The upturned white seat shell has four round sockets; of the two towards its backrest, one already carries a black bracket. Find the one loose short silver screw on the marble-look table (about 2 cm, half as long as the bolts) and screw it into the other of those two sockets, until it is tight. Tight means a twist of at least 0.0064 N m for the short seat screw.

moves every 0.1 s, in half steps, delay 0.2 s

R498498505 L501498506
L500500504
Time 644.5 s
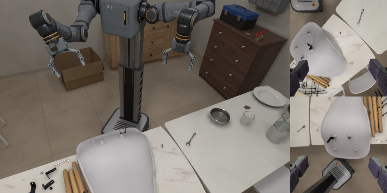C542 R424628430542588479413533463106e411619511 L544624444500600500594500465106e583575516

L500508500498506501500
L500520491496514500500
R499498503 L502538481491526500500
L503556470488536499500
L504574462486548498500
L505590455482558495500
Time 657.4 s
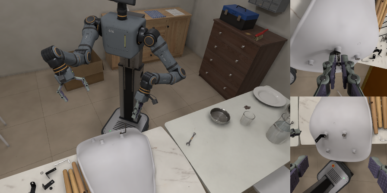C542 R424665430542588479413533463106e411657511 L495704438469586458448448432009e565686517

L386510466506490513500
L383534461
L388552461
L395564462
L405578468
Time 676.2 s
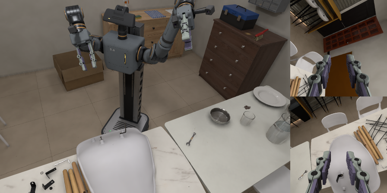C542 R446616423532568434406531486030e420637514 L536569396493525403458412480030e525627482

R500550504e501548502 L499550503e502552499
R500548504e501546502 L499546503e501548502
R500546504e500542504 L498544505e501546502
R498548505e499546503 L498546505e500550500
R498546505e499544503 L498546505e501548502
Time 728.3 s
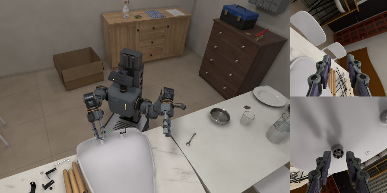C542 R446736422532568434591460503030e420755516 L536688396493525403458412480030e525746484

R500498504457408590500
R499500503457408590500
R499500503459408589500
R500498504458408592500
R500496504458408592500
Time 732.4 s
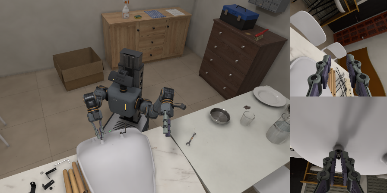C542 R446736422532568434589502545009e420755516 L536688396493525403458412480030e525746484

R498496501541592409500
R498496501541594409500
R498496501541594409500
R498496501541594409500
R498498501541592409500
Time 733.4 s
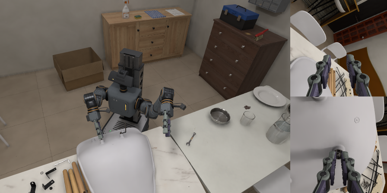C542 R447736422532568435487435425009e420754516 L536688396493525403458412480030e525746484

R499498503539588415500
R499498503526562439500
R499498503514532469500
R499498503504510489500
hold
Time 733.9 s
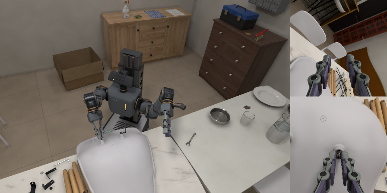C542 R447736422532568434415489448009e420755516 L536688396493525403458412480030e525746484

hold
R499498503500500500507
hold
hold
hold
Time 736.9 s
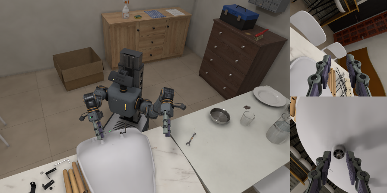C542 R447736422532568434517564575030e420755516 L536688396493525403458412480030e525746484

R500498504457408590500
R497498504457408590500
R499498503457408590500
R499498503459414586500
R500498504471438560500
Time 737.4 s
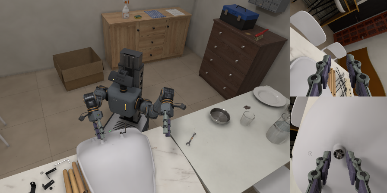C542 R447736422532568434429563530030e420755516 L536688396493525403458412480030e525746484

hold
hold
hold
hold
R499498503500500500478
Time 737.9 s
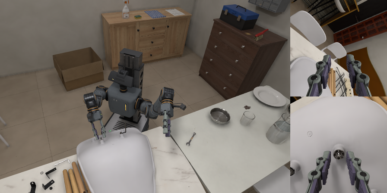C542 R447736422532568434406531486030e420755516 L536688396493525403458412480030e525746484

hold
R497496504
hold
hold
hold
R499498503502506495500
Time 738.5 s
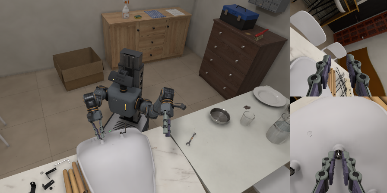C542 R446736422532568434406531486009e420754516 L536688396493525403458412480030e525746484

R499498503514532469497
R499500503527562440500
R499500503537582420500
R501498502540590412500
R501498502541592411500
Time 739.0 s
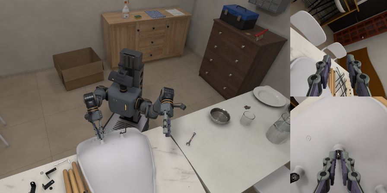C542 R446736422532568434411545504009e420754516 L536688396493525403458412480030e525746484

R501498502542592408500
R501498502541592409500
R501498502541592409500
R501496502541592409500
R501496502541592409500
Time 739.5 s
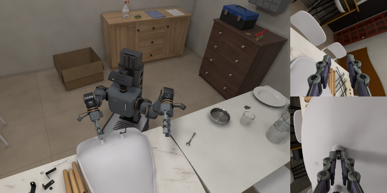C542 R446736422532568434480573566009e420755516 L536688396493525403458412480030e525746484

R503496501541592409500
R503496501541592409500
R503496501541592409500
R500496500541592409500
R500496500541594409500
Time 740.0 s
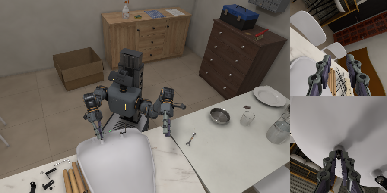C542 R446736422532569435569531566009e420755516 L536687396493525403458412480030e525746484

R500496500540594408500
R500496500540594408500
R499496498541592409500
R499496498541592409500
R497496499541592409500
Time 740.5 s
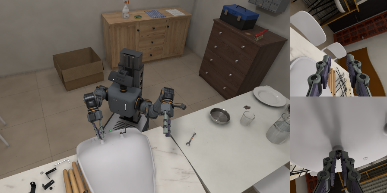C542 R447736422532569435591459501009e420755516 L536688396493525403458412480030e525746484

R497496499539594410500
R497496499541594409500
R497496499541594409500
R498498501541594409500
R496498502541594409500
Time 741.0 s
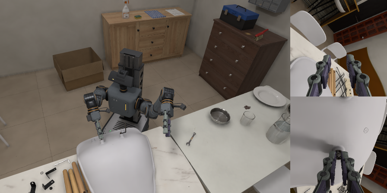C542 R447736422532569435525427436009e420754516 L536688396493525403458412480030e525746484

R496498502541592409500
R496498502541592409500
R496498502539588415500
R498498501527562440500
R499498503514532469500
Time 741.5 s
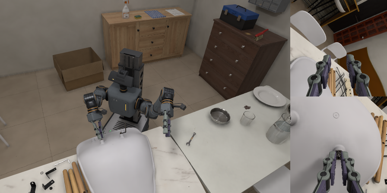C542 R447736422533568434435466432008e420755516 L536688396493525403458412480030e525746484

hold
hold
hold
R499498503500500500507
hold
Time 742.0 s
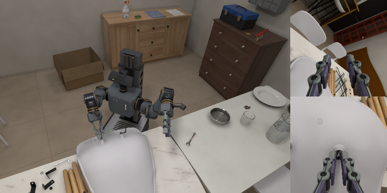C542 R447736422532568434413494451008e420755516 L536688396493525403458412480030e525746484

hold
hold
hold
hold
hold
hold
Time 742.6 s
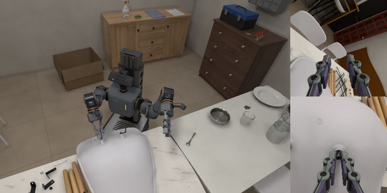C542 R447736422532568434413494451013e420754516 L536688396493525403458412480030e525746484

R497500504498494505514
R497500504486468531500
R497498504471440560500
R500498504461418581500
R500498504458410587500
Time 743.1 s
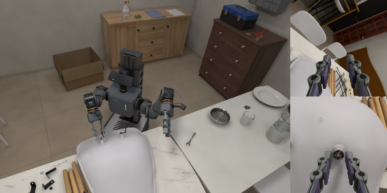C542 R446736421532568434420483443029e420754516 L536688396493525403458412480030e525746484

R499500503459408589500
R499500503459408589500
R499498503458408592500
R500498504457408590500
R500498504457408590500
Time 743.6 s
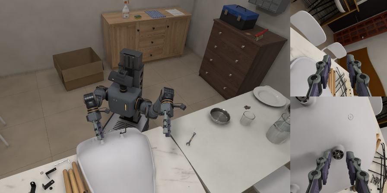C542 R447736421532568434498431428029e420754516 L536688396493525403458412480030e525746484

R499498503457408590500
R499498503458408592500
R499498503458408592500
R498498505458408592500
R498498505459408589500
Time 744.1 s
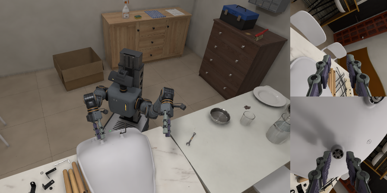C542 R447736421532568434580443481029e420754516 L536688396493525403458412480030e525746484

R499500503459408589500
R499500503457408590500
R499498503458408592500
R500498504458408592500
R500498504458408592500
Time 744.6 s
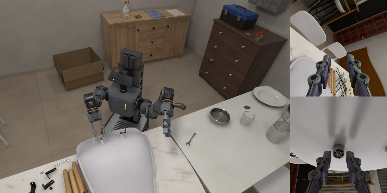C542 R447736421532568434589503546029e420755516 L536688396493525403458412480030e525746484

R500498504457408590500
R497498504457408590500
R497498504457408590500
R499498503457408590500
R499498503458408592500
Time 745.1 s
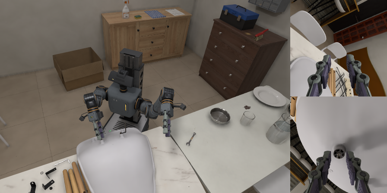C542 R447736422532568434517565575029e420755516 L536688396493525403458412480030e525746484

R499498503458408592500
R499498503458408592500
R499500503459408589500
R499498503460412584500
R500498504471438559500
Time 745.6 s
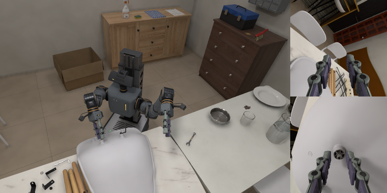C542 R447736421532568434429563530029e420754516 L536688396493525403458412480030e525746484

hold
hold
R497500504499498503500
hold
hold
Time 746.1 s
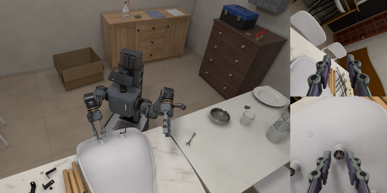C542 R447736422532568434406531486029e420755516 L536688396493525403458412480030e525746484

R499498503500500500479
R499498503
hold
hold
hold
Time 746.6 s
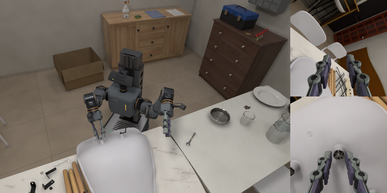C542 R447736422532568434406531485015e420755516 L536688396493525403458412480030e525746484

R499498503500502500497
hold
hold
R499498503502504495500
R499498503514530469500
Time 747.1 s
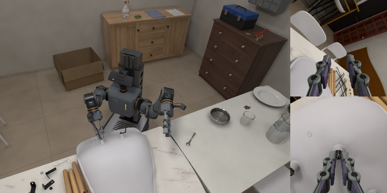C542 R447736421532568434406531486009e420754516 L536688396493525403458412480030e525746484

R499498503527560440500
R499498503537582420500
R499498503540590412500
R499498503541592409500
R499498503542592408500
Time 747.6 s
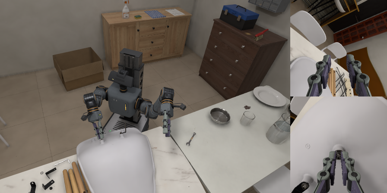C542 R446736421532568434424560525009e420754516 L536688396493525403458412480030e525746484

R501498502542592408500
R501498502542594408500
R501496502541594409500
R501496502541592409500
R501496502541592409500
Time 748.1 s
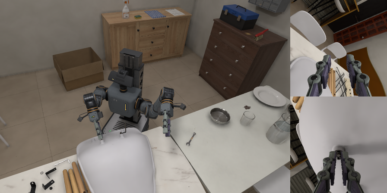C542 R446736422532568434510567574009e420755516 L536687396493525403458412480030e525746484

R501496502541592409500
R501496502541592409500
R500496500541592409500
R500496500541592409500
R500496500541594409500
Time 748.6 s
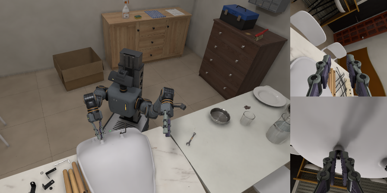C542 R446736422532568434585509551009e420755516 L536688396493525403458412480030e525746484

R500496500541594409500
R498496501541594409500
R498496501541592409500
R497496499541592409500
R497496499541594409500
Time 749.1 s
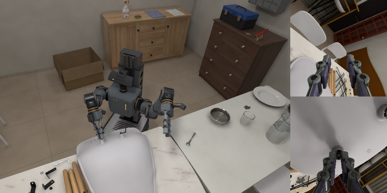C542 R447736422532569435579443478009e420754516 L536688396493525403458412480030e525746484

R497496499541594409500
R498496501541594409500
R496496502541594409500
R496498502541594409500
R496498502541594409500
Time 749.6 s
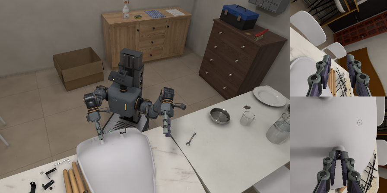C542 R447736422532569435496432427009e420754516 L536688396493525403458412480030e525746484

R496498502541592409500
R496498502539588415500
R496498502527562440500
hold
R497498504505510491500
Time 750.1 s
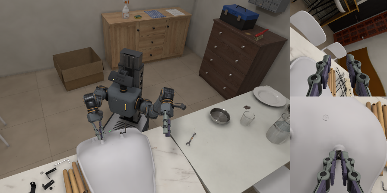C542 R447736421532568434415489448009e420755516 L536688396493525403458412480030e525746484

hold
hold
hold
R497498504500500500507
hold
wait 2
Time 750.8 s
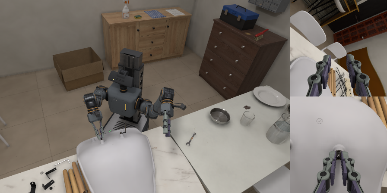C542 R447736421532568434413494451009e420754516 L536688396493525403458412480030e525746484

R501498502495496504514
R501498502483470530500
R500500504471440560500
R500500504463418580500
R500498504460410588500
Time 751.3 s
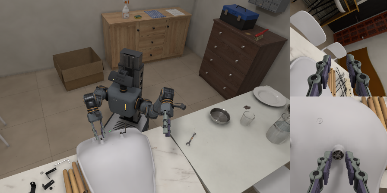C542 R447736421532568434419483444030e420755516 L536688396493525403458412480030e525746484

R499498503459408589500
R497498504457408590500
R497498504457408590500
R499498503458408592500
R500498504458408592500
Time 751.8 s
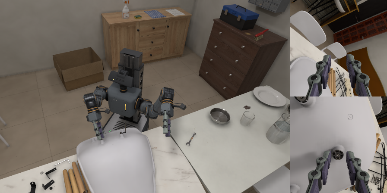C542 R447736421532568434487434426030e420755516 L536688396493525403458412480030e525746484

R500498504458408592500
R499500503459408591500
R499500503459408591500
R500498504459408589500
R498498505457408590500
